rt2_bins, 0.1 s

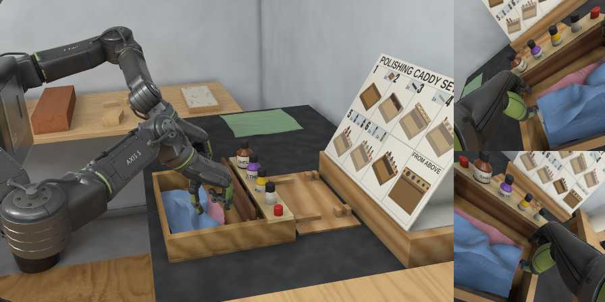R 519 -230 84, 0 5 -100, 100 3 1, 29, tips 15 16 124, 15 77 126, 6 43 74, -10 41 65, -22 39 59. L 510 -18 87, 1 -5 -100, -100 -5 -1, 19, tips 15 -23 125, 15 -71 126, 7 -43 75, -10 -40 66, -21 -39 59. Base. Camera 386 -1121 591, 17 91 -39, 98 -20 -5

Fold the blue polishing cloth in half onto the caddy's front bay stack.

0 128 128 128 128 128 128 195 128 133 128 128 122 128 128 128 128 128 128 128 128 128 128 128 128 128 128 128 128 209 128 127 128 128 129 128 128 128 128 128 128 128 128 128 128 128 128 128
